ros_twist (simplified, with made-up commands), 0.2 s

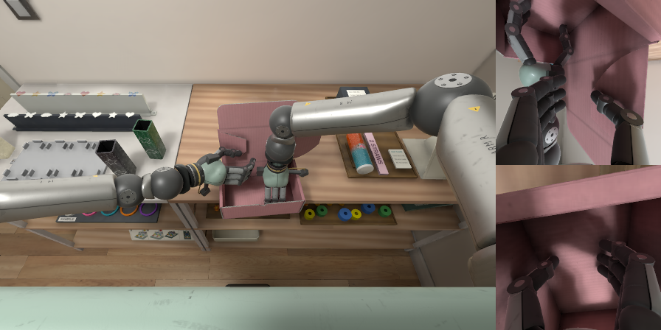R 482 -83 880, -1 0 -100, -100 -2 1, 59, tips 0 -40 145, 23 40 147, 0 37 147, -23 38 147. L 506 16 1019, 54 -76 -37, 81 58 1, 39, tips 0 29 145, 23 -27 147, 0 -28 146, -23 -28 146. Base. Head 0 56. Camera 122 1 1563, 56 0 -83, 0 -100 0

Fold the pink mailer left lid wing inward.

right_twist: {linear: {x: 0.000, y: 0.000, z: 0.000}, angular: {x: 0.00, y: 0.00, z: 0.00}}
right_gripper: {position: 0.044}
right_thumb: {thumb_x: 0.000, thumb_y: 0.000, thumb_z: 0.000}
right_index: {index_x: 0.000, index_y: -0.009, index_z: -0.003}
right_middle: {middle_x: 0.000, middle_y: 0.000, middle_z: 0.000}
right_ring: {ring_x: 0.000, ring_y: 0.000, ring_z: 0.000}
left_twist: {linear: {x: 0.025, y: -0.009, z: 0.001}, angular: {x: -0.01, y: 0.01, z: 0.09}}
left_gripper: {position: 0.041}
left_thumb: {thumb_x: 0.000, thumb_y: 0.000, thumb_z: 0.000}
left_index: {index_x: 0.000, index_y: 0.000, index_z: 0.000}
left_middle: {middle_x: 0.000, middle_y: 0.000, middle_z: 0.000}
left_ring: {ring_x: 0.000, ring_y: 0.000, ring_z: 0.000}
cmd_vel: {linear: {x: 0.000, y: 0.000}, angular: {z: 0.00}}
head: {pan: 0.00, tilt: 0.00}
